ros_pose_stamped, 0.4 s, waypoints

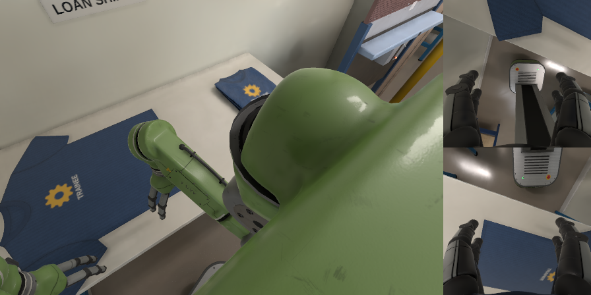R 337 -193 199, 0 0 -100, 0 100 0, 126, tips 18 -74 147, 18 74 147, -18 74 147, -18 -74 147. L 364 134 199, 0 0 -100, 0 -100 0, 126, tips 18 74 147, 18 -74 147, -18 -74 147, -18 74 147. Base. Head -54 54. Camera 73 -60 793, 34 -47 -81, -81 -58 0
right_pose: {position: {x: 0.3369, y: -0.1930, z: 0.1989}, orientation: {x: 0.000, y: -1.000, z: 0.000, w: 0.001}}
right_gripper: {position: 0.1261}
right_thumb: {thumb_x: 0.0184, thumb_y: -0.0738, thumb_z: 0.1467}
right_index: {index_x: 0.0184, index_y: 0.0736, index_z: 0.1467}
right_middle: {middle_x: -0.0184, middle_y: 0.0736, middle_z: 0.1467}
right_ring: {ring_x: -0.0184, ring_y: -0.0736, ring_z: 0.1467}
left_pose: {position: {x: 0.3640, y: 0.1341, z: 0.1991}, orientation: {x: 1.000, y: 0.000, z: 0.000, w: 0.000}}
left_gripper: {position: 0.1261}
left_thumb: {thumb_x: 0.0184, thumb_y: 0.0740, thumb_z: 0.1466}
left_index: {index_x: 0.0184, index_y: -0.0741, index_z: 0.1465}
left_middle: {middle_x: -0.0184, middle_y: -0.0741, middle_z: 0.1465}
left_ring: {ring_x: -0.0184, ring_y: 0.0741, ring_z: 0.1465}
base: {forward: 0.0000, left: 0.0000, turn_left: 0.000}
head: {pan: -0.950, tilt: 0.949}

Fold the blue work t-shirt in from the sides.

right_pose: {position: {x: 0.3349, y: -0.1938, z: 0.1994}, orientation: {x: 0.000, y: -1.000, z: 0.000, w: 0.000}}
left_pose: {position: {x: 0.3624, y: 0.1334, z: 0.2004}, orientation: {x: 1.000, y: 0.000, z: 0.000, w: 0.000}}
base: {forward: 0.0250, left: 0.0361, turn_left: -0.113}
head: {pan: -0.947, tilt: 0.950}
